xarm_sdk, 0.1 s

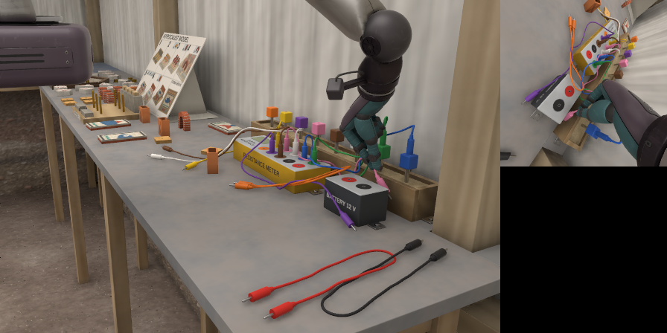R 601 -188 94, 35 -24 -91, -3 96 -27, 0, tips 15 42 126, 16 53 126, 6 45 63, -10 41 57, -22 41 51. Base. Camera 28 -824 352, 43 85 -31, 89 -45 1
arm.set_servo_cartesian([601.5, -187.9, 93.8, -163.6, 19.1, -172.5])
arm.set_gripper_position(0)
arm.move_thumb(15.4, 41.6, 125.8)
arm.move_index(16.3, 52.9, 126.0)
arm.move_middle(6.2, 44.6, 63.0)
arm.move_ring(-9.8, 41.2, 56.7)
arm.move_little(-21.8, 41.3, 51.4)
base.move(0.0, 0.0, 0.0)

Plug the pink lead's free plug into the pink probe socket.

arm.set_servo_cartesian([587.0, -185.7, 121.7, -168.9, 13.2, -175.5])
arm.move_thumb(17.0, 65.1, 116.8)
arm.move_index(20.9, 29.3, 115.5)
arm.move_middle(6.2, 44.5, 62.9)
arm.move_ring(-9.9, 42.3, 56.2)
arm.move_little(-21.2, 40.9, 51.4)
base.move(-0.1, 0.0, 0.0)
